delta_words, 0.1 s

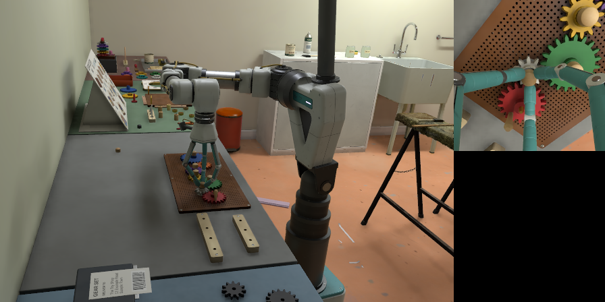R -43 580 1167, 0 100 0, 89 0 46, 12, tips 0 -12 198, 10 6 199, -11 7 199. Base. Camera 625, 2 37 93, 100 -6 0

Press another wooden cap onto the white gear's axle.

R down 10 tipaway 0 close 1t500518493i474485487m526484487
